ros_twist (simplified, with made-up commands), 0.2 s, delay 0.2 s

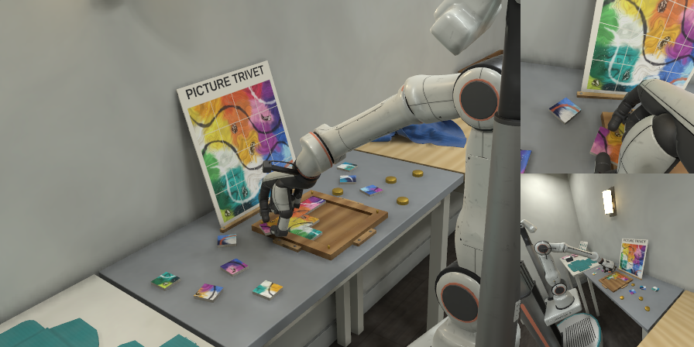R 589 53 858, 10 25 -96, 94 -34 1, 24, tips 24 35 155, 24 97 157, 9 63 93, -14 60 83, -30 58 75. Base. Camera -380 777 1528, 74 -54 -40, -62 -78 -8

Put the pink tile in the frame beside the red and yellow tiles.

twist: {linear: {x: 0.002, y: -0.045, z: 0.011}, angular: {x: 0.00, y: 0.00, z: -0.67}}
gripper: {position: 0.009}
thumb: {thumb_x: 0.000, thumb_y: 0.005, thumb_z: -0.005}
index: {index_x: 0.003, index_y: -0.008, index_z: -0.003}
middle: {middle_x: 0.000, middle_y: 0.000, middle_z: 0.000}
ring: {ring_x: -0.002, ring_y: 0.004, ring_z: -0.008}
little: {little_x: 0.002, little_y: 0.005, little_z: -0.002}
cmd_vel: {linear: {x: 0.000, y: 0.000}, angular: {z: 0.00}}
